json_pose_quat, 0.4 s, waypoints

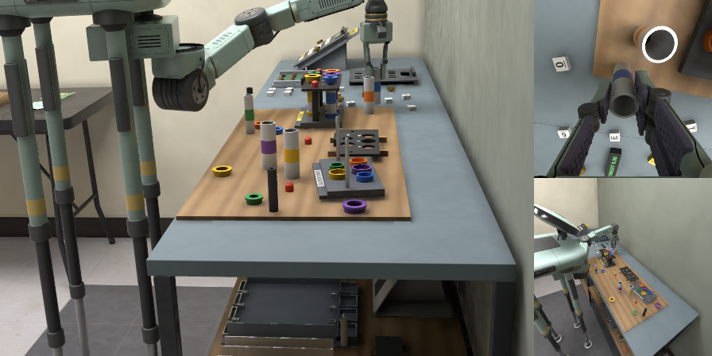R 771 268 116, 0 0 -100, -100 -3 0, 25. Base. Camera 385 -1836 502, 2 95 -31, 100 -4 -5
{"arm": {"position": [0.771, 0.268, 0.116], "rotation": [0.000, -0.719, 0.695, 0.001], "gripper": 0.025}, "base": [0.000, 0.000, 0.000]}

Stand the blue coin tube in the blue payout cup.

{"arm": {"position": [0.766, 0.249, 0.201], "rotation": [0.001, -0.719, 0.695, 0.002], "gripper": 0.001}}
